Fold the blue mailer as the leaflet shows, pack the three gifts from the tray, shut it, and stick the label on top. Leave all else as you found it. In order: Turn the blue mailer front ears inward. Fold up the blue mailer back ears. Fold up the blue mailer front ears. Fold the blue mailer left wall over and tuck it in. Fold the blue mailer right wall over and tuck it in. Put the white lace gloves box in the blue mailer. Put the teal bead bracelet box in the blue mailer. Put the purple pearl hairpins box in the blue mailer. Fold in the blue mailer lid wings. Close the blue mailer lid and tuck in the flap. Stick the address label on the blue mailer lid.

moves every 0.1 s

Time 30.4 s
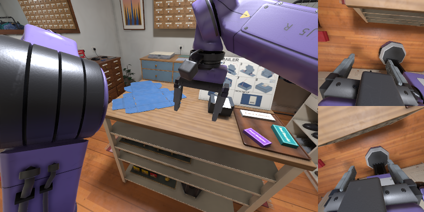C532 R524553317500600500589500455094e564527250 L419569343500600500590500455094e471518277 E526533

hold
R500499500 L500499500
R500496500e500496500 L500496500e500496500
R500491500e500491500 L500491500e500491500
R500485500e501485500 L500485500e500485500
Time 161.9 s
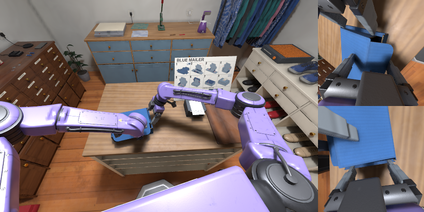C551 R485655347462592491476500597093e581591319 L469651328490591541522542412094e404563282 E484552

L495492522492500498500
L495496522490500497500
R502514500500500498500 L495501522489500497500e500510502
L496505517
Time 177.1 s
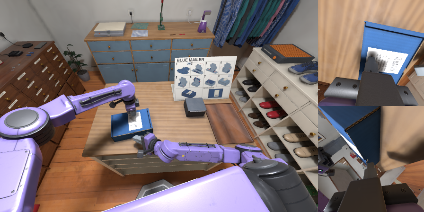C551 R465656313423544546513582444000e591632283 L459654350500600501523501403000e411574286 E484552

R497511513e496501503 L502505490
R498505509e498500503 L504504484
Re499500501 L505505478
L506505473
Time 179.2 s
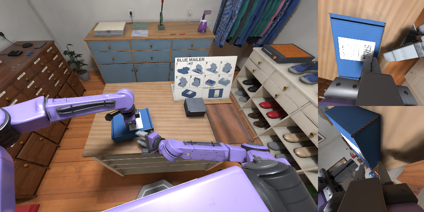C551 R471652314423544546513582444052e597627283 L462645326500600501523501403012e399563278 E484552

R537465510500500500527 L460475493500500500540
R537465513e537455502 L450480492500500500525
R528473511e528464499 L448483491
R516485506 L464489493
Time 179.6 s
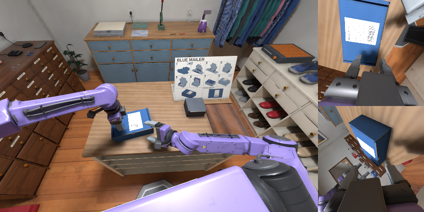C551 R484640318423544546513582444079e610612284 L447637324500600501523501403056e387559268 E484552

R505495502 L482495497
hold
hold
hold
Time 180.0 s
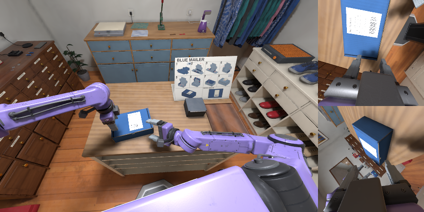C551 R485639318423544546513582444079e611611284 L442635323500600501523501403056e385559265 E484552

L482494496499499500525
L465488493499499500538e482501478
L457486492
L465489494
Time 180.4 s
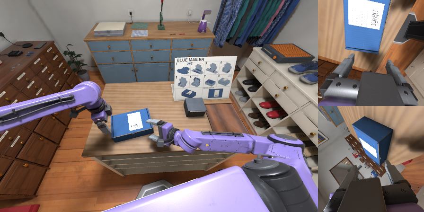C551 R485639318423544546513582444079e611611284 L433632321500600500524500403094e380559259 E484552

L479494496
hold
hold
hold
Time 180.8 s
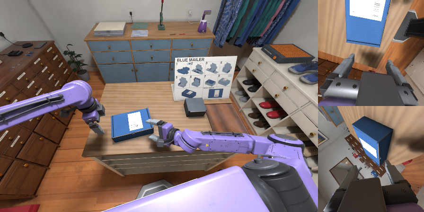C551 R485639318423544546513582444079e611611284 L428631320500600500524500403094e377559255 E484552

hold
hold
hold
hold
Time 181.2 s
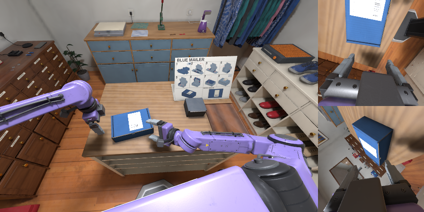C551 R485639318423544546513582444079e611611284 L428631320500600500524500403094e378559255 E484552

R500499500
hold
hold
hold
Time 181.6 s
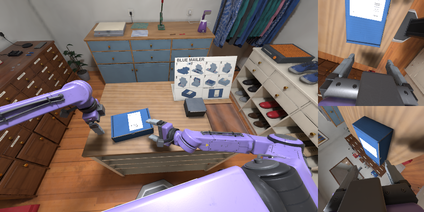C551 R485639318423544546513582444079e611611284 L428631320500600500524500403094e378559255 E484552

hold
hold
hold
hold
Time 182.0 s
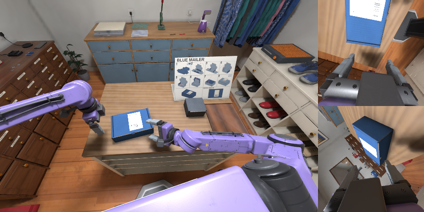C551 R485639318423544546513582444079e611611284 L428631320500600500524500403094e378559255 E484552

hold
hold
hold
hold
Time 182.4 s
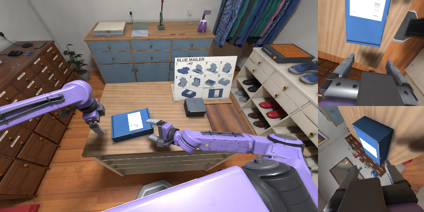C551 R485639318423544546513582444079e611611284 L428631320500600500524500403094e378559255 E484552

done
